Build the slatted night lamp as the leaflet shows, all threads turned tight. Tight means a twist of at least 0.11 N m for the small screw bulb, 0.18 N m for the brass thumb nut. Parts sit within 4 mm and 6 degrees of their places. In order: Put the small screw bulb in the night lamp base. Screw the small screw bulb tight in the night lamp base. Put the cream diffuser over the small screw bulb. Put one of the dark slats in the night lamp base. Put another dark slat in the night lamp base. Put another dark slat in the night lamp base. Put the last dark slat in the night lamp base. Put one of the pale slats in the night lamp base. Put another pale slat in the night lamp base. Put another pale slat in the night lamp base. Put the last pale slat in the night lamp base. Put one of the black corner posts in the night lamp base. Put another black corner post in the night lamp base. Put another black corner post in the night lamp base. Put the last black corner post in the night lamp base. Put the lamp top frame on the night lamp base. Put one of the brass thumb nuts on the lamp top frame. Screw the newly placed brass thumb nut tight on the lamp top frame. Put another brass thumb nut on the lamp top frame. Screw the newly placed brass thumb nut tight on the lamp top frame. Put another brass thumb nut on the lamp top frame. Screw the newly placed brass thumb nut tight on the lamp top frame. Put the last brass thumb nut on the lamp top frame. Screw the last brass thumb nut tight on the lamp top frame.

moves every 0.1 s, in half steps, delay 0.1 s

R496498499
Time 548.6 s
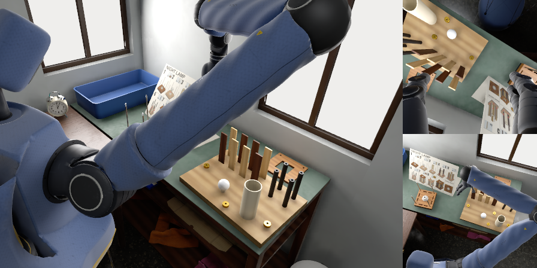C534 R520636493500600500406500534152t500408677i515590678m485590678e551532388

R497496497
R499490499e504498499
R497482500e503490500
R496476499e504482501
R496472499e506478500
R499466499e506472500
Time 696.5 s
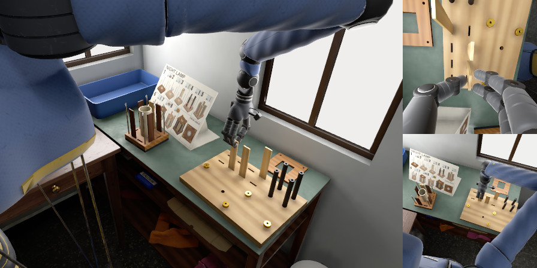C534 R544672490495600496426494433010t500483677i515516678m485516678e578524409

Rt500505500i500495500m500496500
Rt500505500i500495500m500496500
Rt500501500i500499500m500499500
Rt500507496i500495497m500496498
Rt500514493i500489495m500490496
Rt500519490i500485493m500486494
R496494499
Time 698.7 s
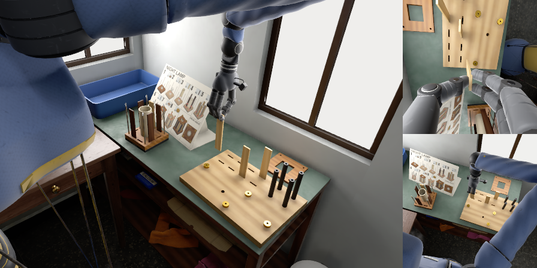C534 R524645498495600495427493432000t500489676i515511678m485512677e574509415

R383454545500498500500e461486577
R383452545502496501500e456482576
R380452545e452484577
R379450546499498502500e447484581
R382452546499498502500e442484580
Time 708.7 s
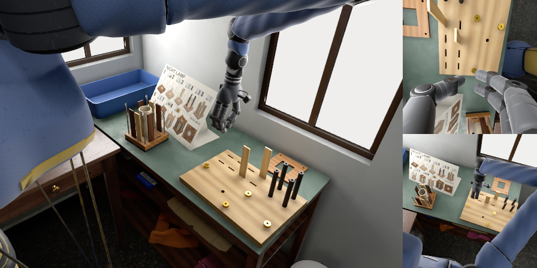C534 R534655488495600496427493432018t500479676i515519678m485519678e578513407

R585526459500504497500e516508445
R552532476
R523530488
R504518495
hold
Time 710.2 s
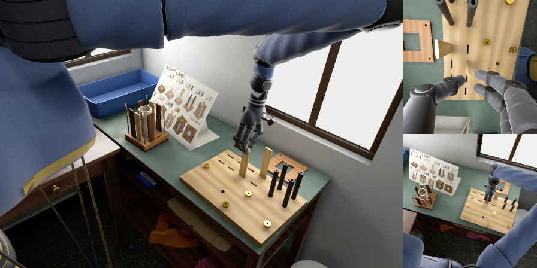C534 R554671479495600495426493433018t500479676i515519678m485519678e581523396

R497496500
hold
hold
hold
Rt500504500i500495500m500496500
hold
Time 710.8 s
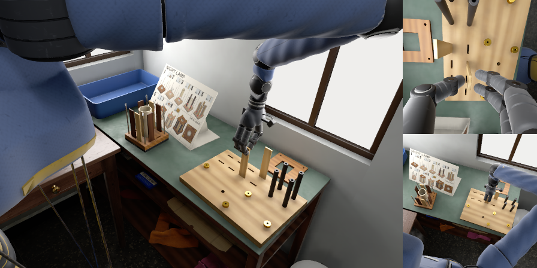C534 R554672479495600495426493433018t500479676i515519678m485519678e581525396

Rt500504500i500495500
Rt500504500i500495500m500496500
Rt500504500i500495500m500496500
Rt500504500i500495500m500496500
Rt500504500i500495500m500496500
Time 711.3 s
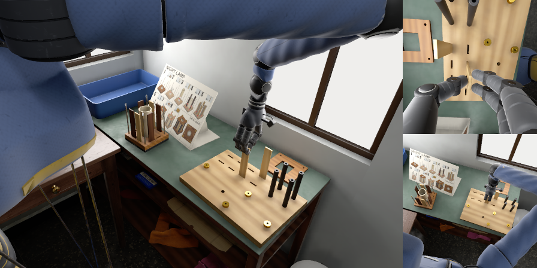C534 R554672479495600495426493433004t500485676i515512678m485513678e581525396

Rt500499500i500500499m500499500
Rt500507497i500495497m500496498
Rt500514493i500489495m500491496
Rt500520491i500485494m500487494
Rt500518491
R498488499
R498470499
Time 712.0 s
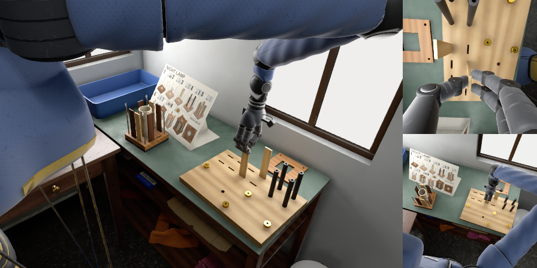C534 R554672479495600495426493433000t500488676i515510678m485511677e581525396

R498458499
R496456499e501478493
R494468500e501482496
R497484500
hold
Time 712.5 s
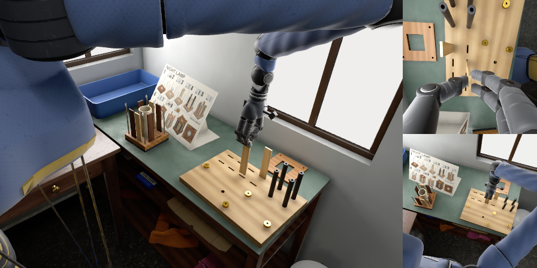C534 R554663479495600496426494433000t500488676i515510678m485511677e582520393

hold
hold
R474488512500504500500
R448476530502512501500
R421462546500518500500e488494548
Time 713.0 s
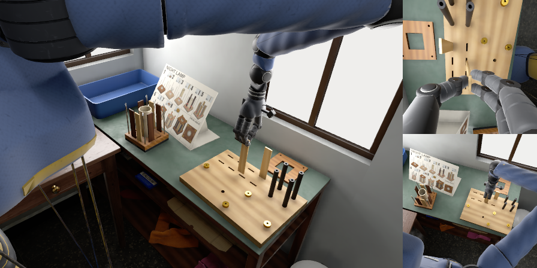C534 R549661482495600496423493436000t500488676i515510678m485511677e581520396

R403456554500524500500e483490559
R394452562500526500500e479490571
R391452562499526502500e476494574
R390450564500526503500e471490577
R390454561502526501500
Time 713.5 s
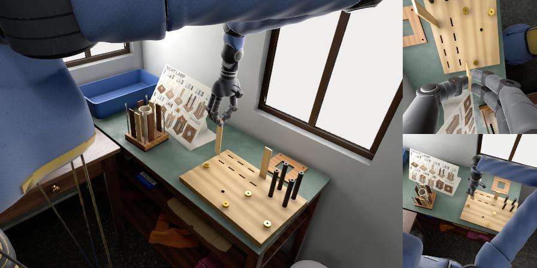C534 R524650497494600497411493454000t500488676i515510678m485511677e576516411

R391448562500526500500
R390450561499526502500e459492581
R389450563502528501500e454488582
R391450562502528501500e450488581
R391450562500526500500e445488582
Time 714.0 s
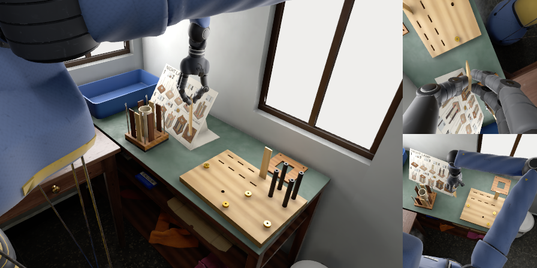C534 R492636516493600500402494481000t500488676i515510678m485511677e562512439

R391452562500526500500e445494579
R390450564502526501500e435486582
R390452564502526501500e427456579
R389450563502526501500e417448579
R390450561502526501500e420468571
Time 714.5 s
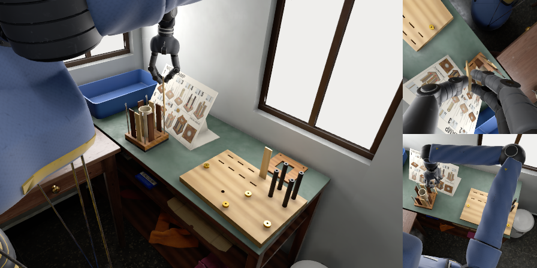C534 R466625532494600502400493503000t500488676i515510678m485511677e547506457

R390450561502526501500e420484569
R394454562500528500500e410460565
R391472562500532500500e400466567
R397500559500534500500e408504564
R432556536502532501500e447556547
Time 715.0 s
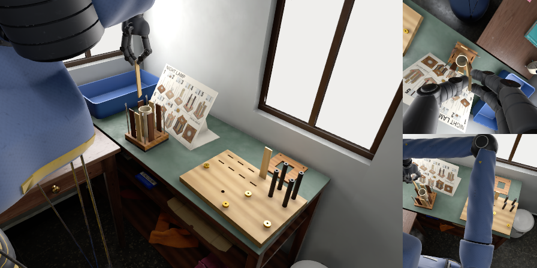C534 R434615551494600503406494534000t500488676i515510678m485511677e517497480

R474604515502532501500e484590528
R497630500500530503500e497602519
R503634497500528503500e500602513
R501626496502526501500e498600509
R498618496502526501500
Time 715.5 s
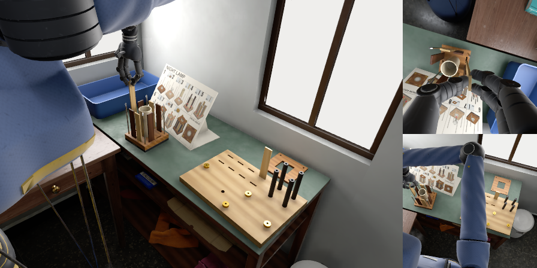C534 R430648553494600504419493558000t500488676i515510678m485511677e513521486

R498590496500520500500e500588500
R498560496500512500500e504570495
R498530496e504536495
hold
hold
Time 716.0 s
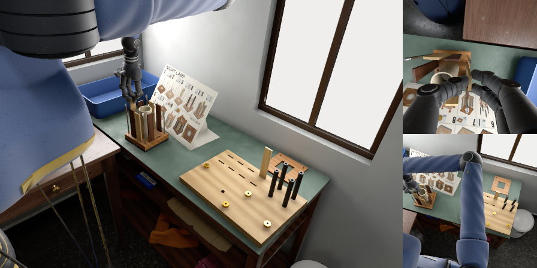C534 R430662553494600504426493566000t500488676i515510678m485511677e513535486

hold
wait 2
R497500500
R496504502
R496506502
R496506502
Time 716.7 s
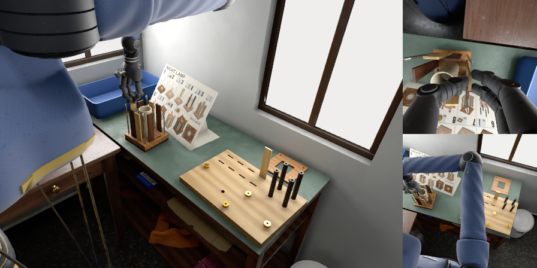C534 R430663553494600504426493566000t500488676i515510678m485511677e513535486

R496504499
R497504497
R498504499
R497504500
R496506499
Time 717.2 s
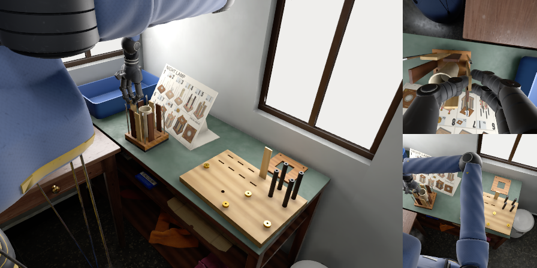C534 R430665553494600504426493566000t500488676i515510678m485511677e512537486

R496508499
R497508500
R497508500
R498510499
R498510499
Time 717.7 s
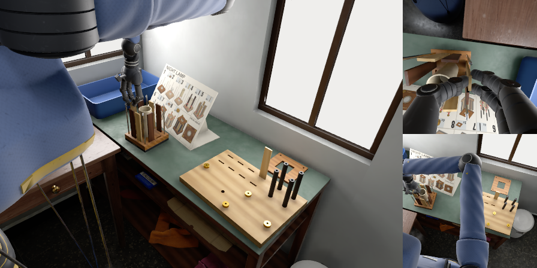C534 R430667553494600504426493566000t500488676i515510678m485511677e512538487

R498508499
R497508500
R497508500
R497510497
R497498500
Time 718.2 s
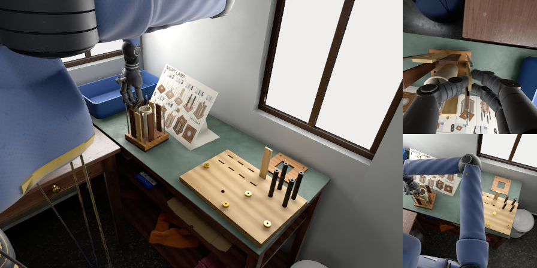C534 R430670553494600504426493566000t500488676i515510678m485511677e511540487

R498498499
hold
R498498499
hold
hold
Rt500515493
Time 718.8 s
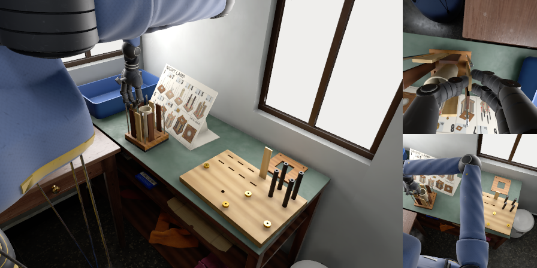C534 R430670553494600504426493566001t500487676i515511678m485511677e512540487

Rt500508497i500493497m500494498
Rt500499500i500500501m500501500
Rt500499500i500502500m500502500
Rt500498500i500503500m500503500
Rt500497500i500504500m500503500
Rt500494500i500507500m500505500
hold
Rm500503501
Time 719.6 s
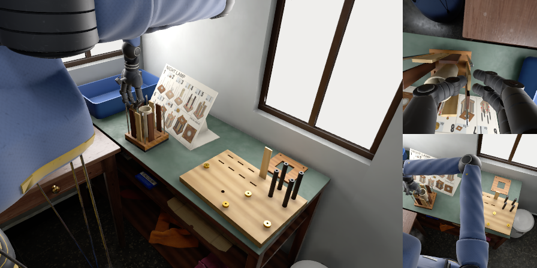C534 R430670553494600504426493566012t500482676i515517678m485516677e512540487

Rm500502501
hold
R497480500
R498454499
R508424494
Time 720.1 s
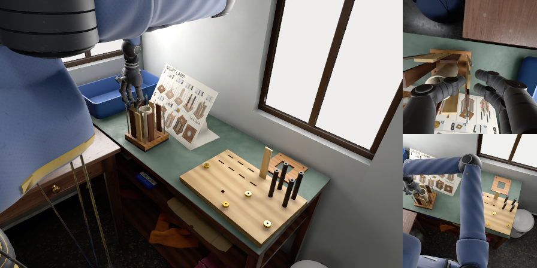C534 R430667553494600504425493566017t500480676i515519678m485519678e512539486

R521404484500496500500e534440485
R554416470500486500500e559436469
R588450452499472502500e578450449
R612484440497464500500e590468435
R616500438500464500500e590478429
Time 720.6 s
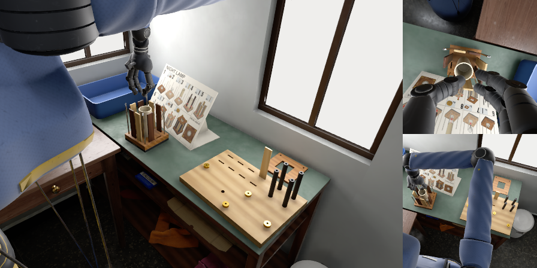C534 R445649545494600504417492555017t500480676i515520678m485519678e525525479

R617506437498466499500e588484425
R615498443498466499500e579476426
R611506438498466499500e572482425
R609504441500466500500e572484419
R615504440498466499500e569484417
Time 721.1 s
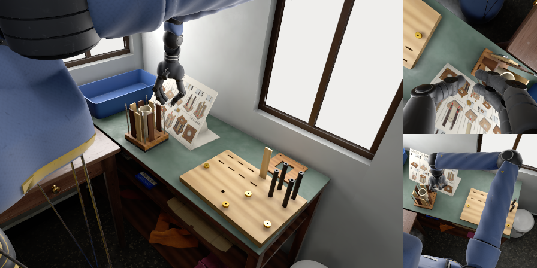C534 R477651529493600502403493525017t500480676i515520678m485519678e548518458

R617504437498466499500e559484419
R613504439498466499500e557484418
R613502442500468500500e552482418
R615504440498468499500e547480417
R613506439500466497500e542486417
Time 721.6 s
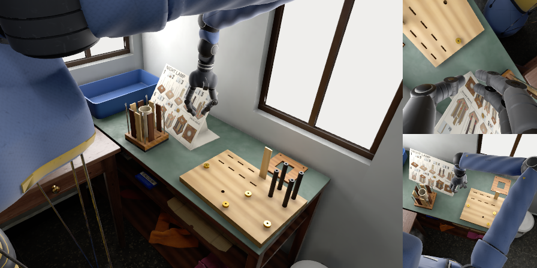C534 R509653512492600500401492493017t500480676i515520678m485519678e565513435

R615502440501466498500e538486419
R613502439498466499500
R614504437498466499500e537512413
R613504439501466498500e536522409
R617504437501466498500e530520413
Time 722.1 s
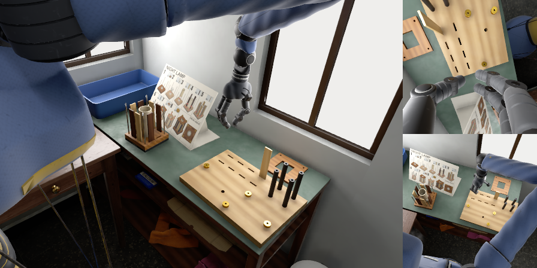C534 R541654495493600497408493462017t500480676i515520678m485519678e576510412

R613502442500466497500e525528421
R605512442500466497500e518522436
R600520448500466497500e515528442
R575528462500476497500e511542459
R541534477e507536480
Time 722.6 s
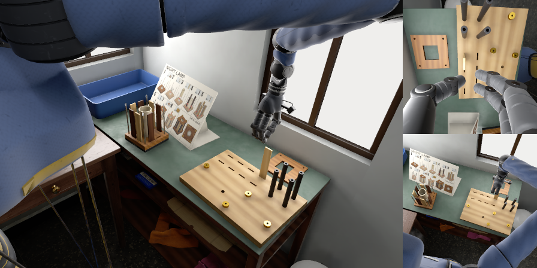C534 R573659479494600496425493434017t500480676i515520678m485519678e583518388

R512526492
R500510497
hold
hold
R497496500
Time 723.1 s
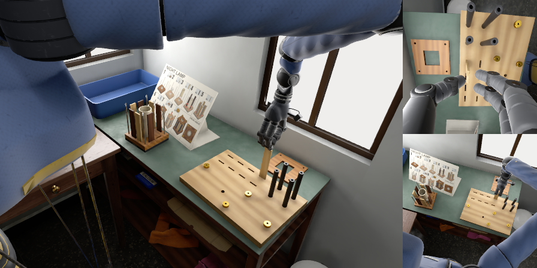C534 R575663477495600496426493433017t500480676i515520678m485519678e583521388

hold
hold
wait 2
R497514503
R496530505500498500500
R497536503
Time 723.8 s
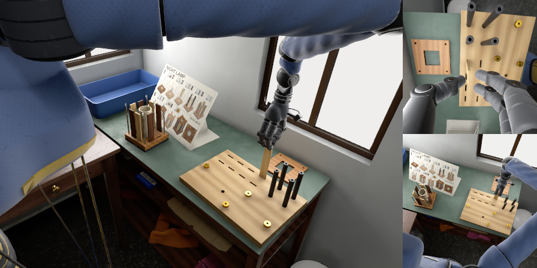C534 R575665478495600496426494433017t500480676i515520678m485519678e583522388

R499530502
R497516500
hold
hold
hold
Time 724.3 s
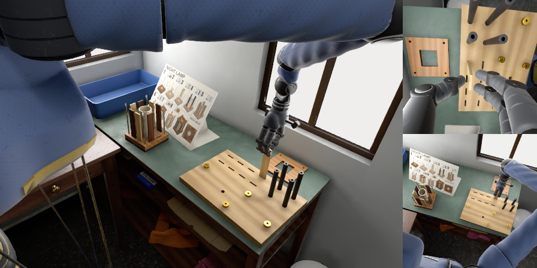C534 R575672478495600496426493433017t500480676i515520678m485519678e582526391

hold
hold
R497496497
hold
hold
hold
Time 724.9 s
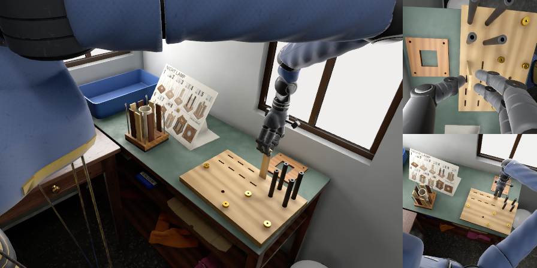C534 R575671478495600496426493433017t500480676i515520678m485519678e583525390

Rt500504501i500494500m500495500
hold
Rt500505500i500494500m500494500
R496498499t500506500i500494500m500494500
Rt500506500i500494500m500494500
Rt500501500i500494500m500494500
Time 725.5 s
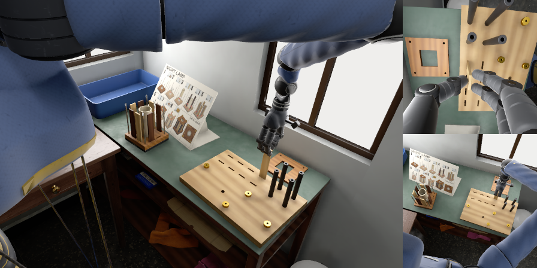C534 R575671478495600496426493433005t500485677i515513678m485513678e583525390

Rt500507496i500494497m500495497
Rt500514493i500490495m500490495
Rt500521490i500487493m500487493
Rt500519491
R497486500t500519491i500486494m500486494
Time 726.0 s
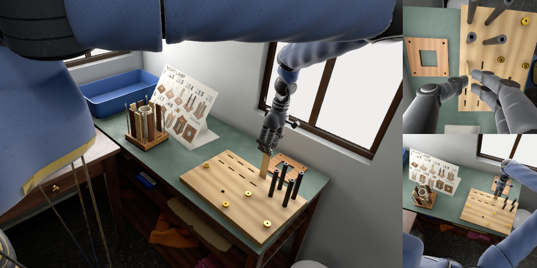C534 R575672478495600496426493433000t500488676i515510678m485510678e583526390

R497470500i500486493
R497460500
R496458499
R497468500
hold
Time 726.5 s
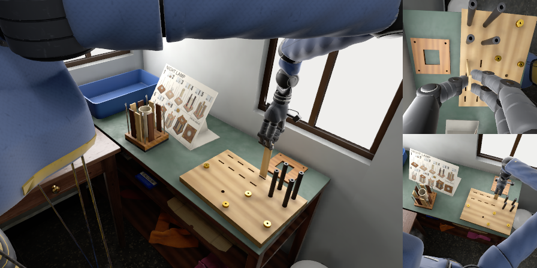C534 R575663478495600496426494433000t500488676i515510678m485510678e583522388

R497496500
hold
hold
R475486510500494500500e497494516
R448474524500486500500e493486533
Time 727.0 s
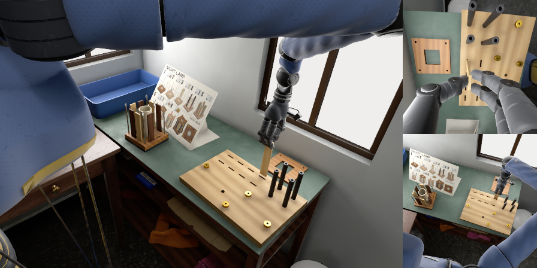C534 R573663479495600496427493431000t500488676i515510678m485510678e583521389

R420460542498478499500e487480555
R402452553498472499500e484476565
R391448559498468499500e480472572
R390448558500468500500e474474580
R391448557500468500500e469470582
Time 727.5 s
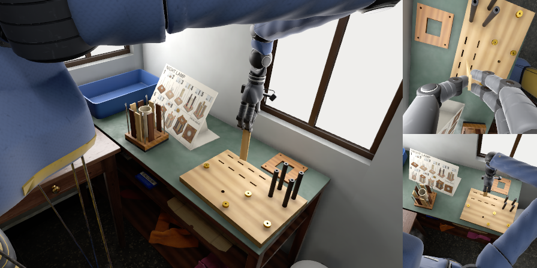C534 R547651493497600494448494415000t500488676i515510678m485510678e578513407

R392448555500468500500
R388446560500466500500
R388448560498466499500
R388448560498468499500e450466589
R390448558499468502500e446464585
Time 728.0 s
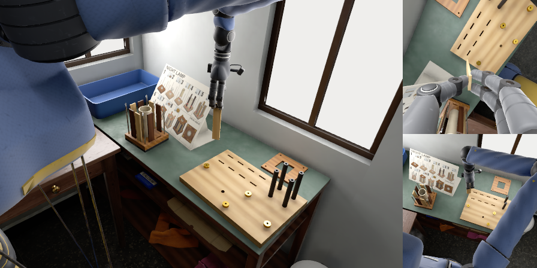C534 R521638508500600494473494404000t500488676i515510678m485510678e569506425

R388448557500468500500
R388448557500468500500
R390448558500468500500
R390448558500466500500e425464581
R390448558500466500500
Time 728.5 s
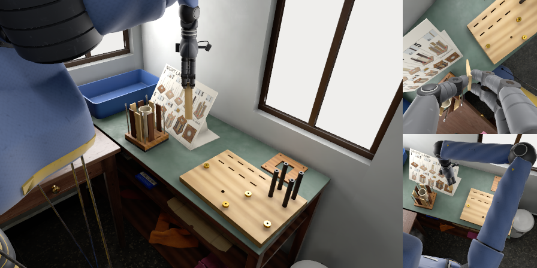C534 R492625524502600494504494400000t500488676i515510678m485510678e552496449

R387448558500466500500
R388464557500464500500
R395484555501462498500
R428540538502460501500e439520556
R463596518500458503500
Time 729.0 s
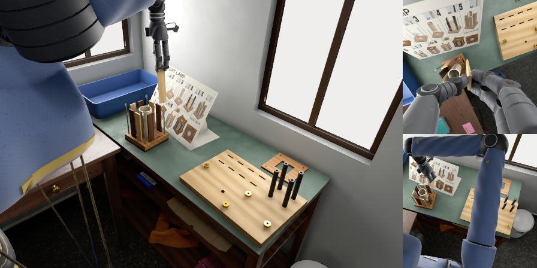C534 R463617540505600495538493408000t500488676i515510678m485510678e529489469

R489626504500462503500
R498630499500466503500
R500626497500468503500
R498616496502470501500e487568521
R497590497502476501500
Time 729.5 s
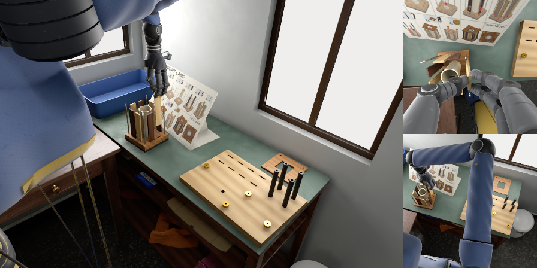C534 R460651541505600494567493426000t500488676i515510678m485510678e522506479

R498558499502484501500
R500526497
R500508494501498498500
hold
R497498500i500486494m500485493
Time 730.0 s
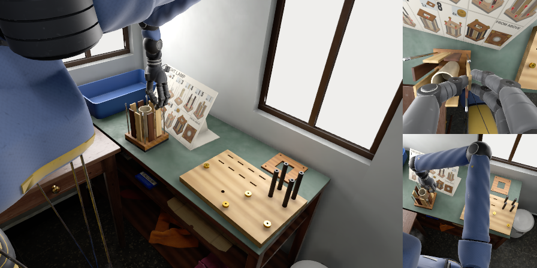C534 R461662541505600495574493433000t500488676i515510678m485510678e520514482

hold
R494502500
R496506499
R496506499
R497504500
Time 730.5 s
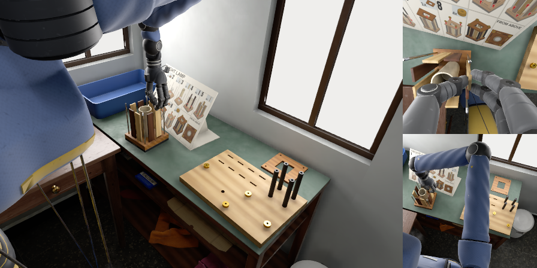C534 R460663541505600495574493433000t500488676i515510678m485510678e520515482

R497504500
R498504499
R497504497
R497504500
R497506500
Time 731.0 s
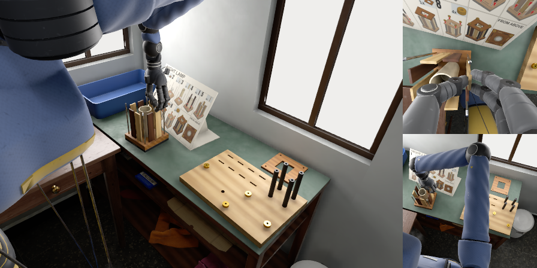C534 R460665541505600495574493433000t500488676i515510678m485510678e519516482

R497508500
R496510499
R497508497
R498508499
R498508499
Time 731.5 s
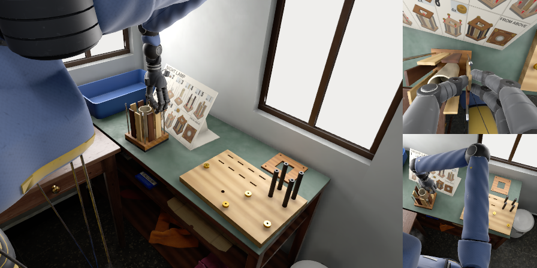C534 R460667541505600495574493433000t500488676i515510678m485510678e519518483

R496510499
R496508499
R498508499
R498506499
R497498500
